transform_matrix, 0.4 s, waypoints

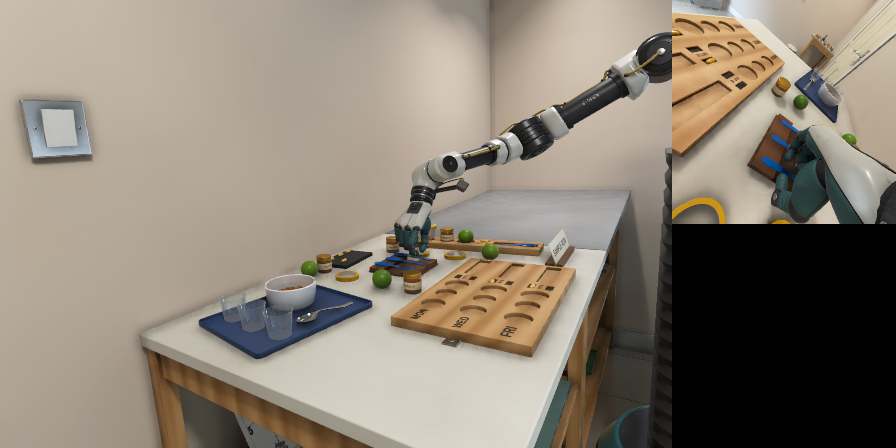R 406 -654 23, 0 0 -100, 100 0 0, 8, tips 17 31 106, 18 64 107, 7 43 74, -10 40 66, -22 39 60. Base. Camera 1351 -178 316, -78 -60 -18, -60 80 -7
matrix: 0.003 1.000 0.001 0.406 1.000 -0.003 0.002 -0.654 0.002 0.001 -1.000 0.023; gripper: 0.008; thumb: 0.017 0.031 0.106; index: 0.018 0.064 0.107; middle: 0.007 0.043 0.074; ring: -0.010 0.040 0.066; little: -0.022 0.039 0.060
base: 0.000 0.000 0.000

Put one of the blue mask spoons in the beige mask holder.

matrix: 0.020 1.000 0.001 0.410 1.000 -0.020 0.003 -0.650 0.003 0.001 -1.000 0.009; gripper: 0.001; thumb: 0.017 0.036 0.106; index: 0.019 0.059 0.107
